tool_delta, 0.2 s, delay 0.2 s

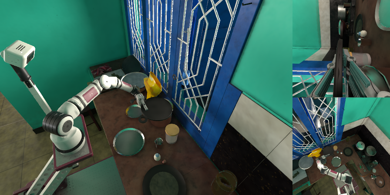R -41 917 845, 40 1 -92, -3 100 0, 7. Camera 1880, -3 68 73, 100 4 0

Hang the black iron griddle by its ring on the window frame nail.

R506476508502500504493
